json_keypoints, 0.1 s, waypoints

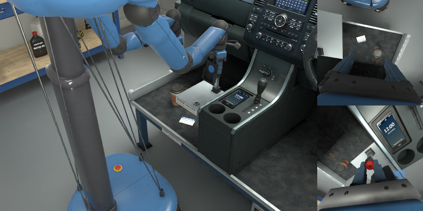R 592 -98 129, 0 0 -100, -50 -87 0, 24. L 527 151 131, 0 0 -100, 0 100 0, 88. Base. Camera -523 -1055 1051, 48 63 -61, 77 -64 -5
{"right": {"points": [592.8, -97.9, 249.0, 603.4, -79.2, 128.9, 581.5, -117.4, 129.1]}, "left": {"points": [527.7, 150.3, 250.8, 527.4, 204.3, 130.9, 526.8, 96.7, 130.8]}, "base": [0.0, 0.0, 0.000]}

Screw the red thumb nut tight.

{"right": {"points": [593.3, -97.7, 249.7, 602.2, -94.6, 129.7, 583.4, -102.0, 129.8]}, "left": {"points": [526.8, 150.3, 250.5, 527.1, 203.9, 130.4, 526.7, 96.2, 130.6]}, "base": [-0.5, -0.6, 0.000]}
